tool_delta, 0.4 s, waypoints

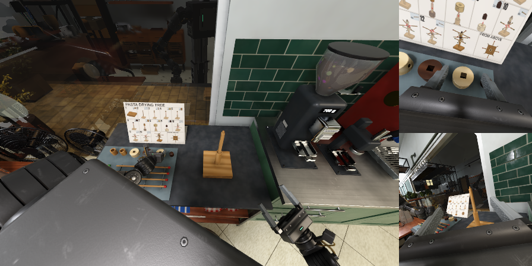R 267 517 145, -52 -24 82, 85 0 53, 110. L -268 729 483, 2 58 82, 100 -1 -2, 76. Base. Camera 1610, 0 75 66, 100 0 0

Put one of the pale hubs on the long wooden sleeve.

R500500500 L470501545501500500500 B500500500
